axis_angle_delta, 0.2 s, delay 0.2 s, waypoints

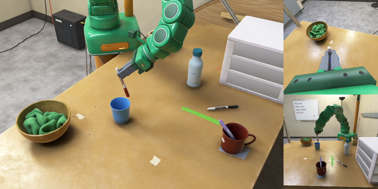R 707 35 980, -19 -72 -67, -97 26 1, 9. Camera 1558 -22 1568, -77 11 -63, 16 99 -1

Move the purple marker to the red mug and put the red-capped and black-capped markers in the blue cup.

position: -0.2 -3.7 -0.6; rotation: -0.98 0.18 -0.02 5.3; gripper: 0.0
